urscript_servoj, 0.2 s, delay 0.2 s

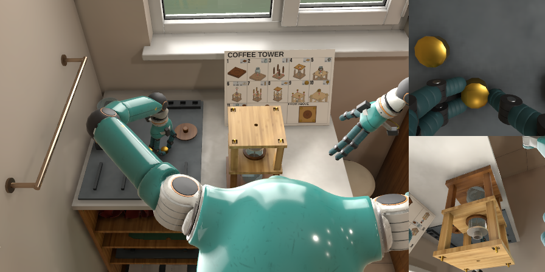R joints 61 86 -22 131 -61 76 79, 328 -171 1133, 14 53 -84, -97 24 0, 126, tips 0 -75 146, 12 74 147, -12 74 147. L joints 83 70 -99 80 -78 60 -16, 494 397 829, 0 -1 -100, 77 -64 1, 20, tips 0 19 145, 12 -19 147, -12 -17 146. Torso joints 485. Base. Camera -471 95 1971, 67 10 -74, 11 -99 -4
servoj([1.0639, 1.5047, -0.3782, 2.2806, -1.0678, 1.3253, 1.3711]) # right
rq_move(0) # right
set_thumb([0.000, -0.075, 0.146]) # right
set_index([0.012, 0.074, 0.147]) # right
set_middle([-0.012, 0.074, 0.147]) # right
servoj([1.4406, 1.2289, -1.7324, 1.4020, -1.3621, 1.0449, -0.2852]) # left
rq_move(216) # left
set_thumb([0.000, 0.019, 0.145]) # left
set_index([0.012, -0.019, 0.147]) # left
set_middle([-0.012, -0.017, 0.146]) # left
set_torso([0.485])
set_base([0.000, 0.000, 0.0000])

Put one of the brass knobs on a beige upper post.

servoj([1.0627, 1.5060, -0.3772, 2.2812, -1.0670, 1.3246, 1.3704]) # right
servoj([1.4581, 1.2446, -1.7280, 1.4180, -1.3594, 1.0640, -0.2728]) # left
rq_move(246) # left
set_thumb([0.000, 0.009, 0.142]) # left
set_index([0.012, -0.011, 0.144]) # left
set_middle([-0.012, -0.012, 0.144]) # left
